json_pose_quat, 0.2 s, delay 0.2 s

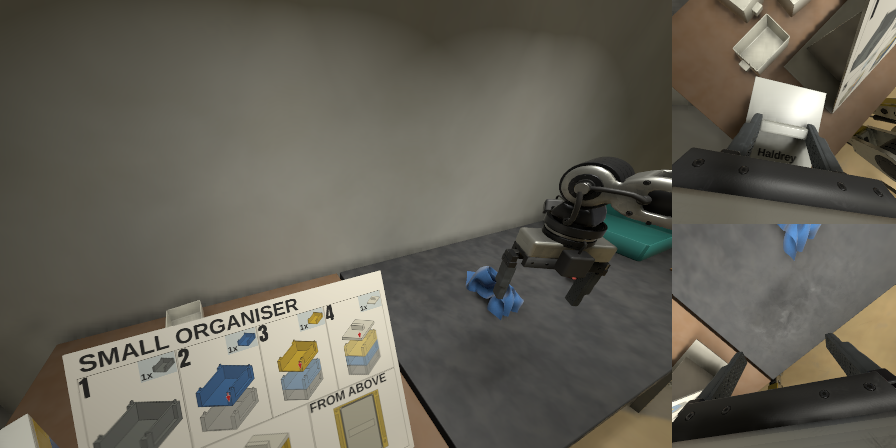R 446 -388 1067, 5 -1 -100, -22 -98 0, 110. L 271 386 1025, 28 -25 -93, -67 -75 0, 59. Base. Head -5 27. Camera 131 -8 1386, 88 -7 -46, -8 -100 0
{"right": {"position": [0.446, -0.388, 1.067], "rotation": [0.003, 0.993, -0.112, 0.025], "gripper": 0.110}, "left": {"position": [0.271, 0.386, 1.025], "rotation": [0.070, 0.917, -0.350, 0.177], "gripper": 0.059}, "base": [0.000, 0.000, 0.000], "head": [-0.084, 0.479]}

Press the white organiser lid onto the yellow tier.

{"right": {"position": [0.446, -0.389, 1.067]}, "left": {"position": [0.271, 0.386, 1.016], "rotation": [0.070, 0.918, -0.349, 0.176], "gripper": 0.049}}
